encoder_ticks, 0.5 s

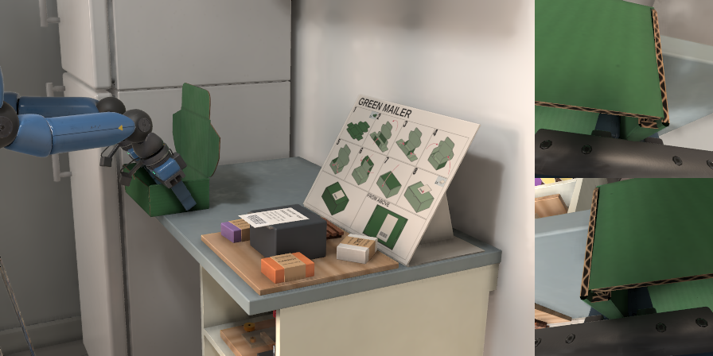R joints -18 4 85 -11 -60 20, 547 -100 865, 51 -1 -86, -2 100 -2, 14. L joints -16 2 86 -12 -58 20, 545 121 866, 53 3 -85, -2 100 3, 14. Torso joints 798. Base. Camera 59 -1571 1350, 41 87 -27, 90 -43 0
1842,2088,3010,1922,1371,2274,14,1864,2068,3030,1910,1386,2279,14,798,0,0,2048

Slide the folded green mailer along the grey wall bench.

1808,2015,3109,1906,1335,2304,4,1845,1985,3134,1903,1368,2293,4,798,0,0,2047
